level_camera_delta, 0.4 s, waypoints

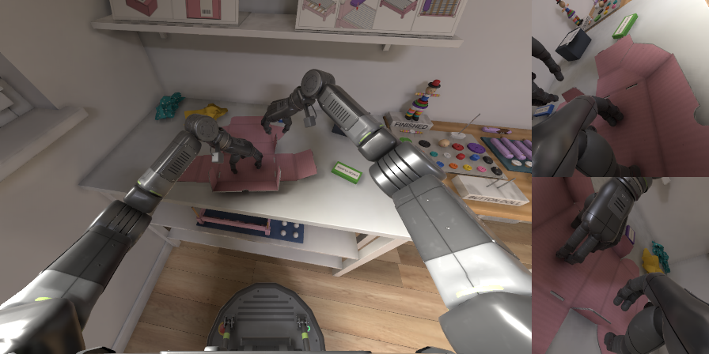R 41 423 547, 2 95 31, -100 0 7, 39, tips 15 20 125, 24 74 125, 7 74 125, -10 40 66, -22 39 60. L -72 498 425, -1 100 1, -94 0 -35, 68, tips 16 -7 124, 23 -91 125, 6 -89 124, -10 -41 65, -22 -39 58. Base. Head 0 46. Camera 514, 0 79 61, 100 0 0

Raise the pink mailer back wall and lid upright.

R498536501500500500483t500509500i500492500m500491500r500500500l500500500 L496519497498501501506t499505500i501500500m500497501r500500500l500500499 B500500500 E502500
